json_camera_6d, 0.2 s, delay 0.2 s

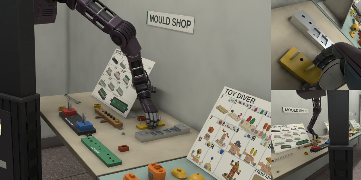R 73 153 1642, -4 96 26, 50 25 -83, 40, tips 12 13 105, 18 65 106, 3 65 105, -10 65 102, -23 64 92. Base. Camera 594, 4 -96 -27
{"arm": {"position": [0.073, 0.153, 1.642], "rotation": [0.865, -0.099, 0.493, 0.501, 0.247, -0.829], "gripper": 0.040, "thumb": [0.012, 0.013, 0.105], "index": [0.018, 0.065, 0.106], "middle": [0.003, 0.065, 0.105], "ring": [-0.010, 0.065, 0.102], "little": [-0.023, 0.064, 0.092]}, "base": [0.000, 0.000, 0.000]}

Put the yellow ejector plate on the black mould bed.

{"arm": {"position": [0.072, 0.153, 1.642], "rotation": [0.865, -0.099, 0.493, 0.501, 0.248, -0.829], "gripper": 0.023, "thumb": [0.013, 0.019, 0.103], "index": [0.018, 0.060, 0.105], "middle": [0.003, 0.061, 0.105], "ring": [-0.010, 0.058, 0.102], "little": [-0.023, 0.059, 0.092]}, "base": [0.000, 0.000, 0.000]}
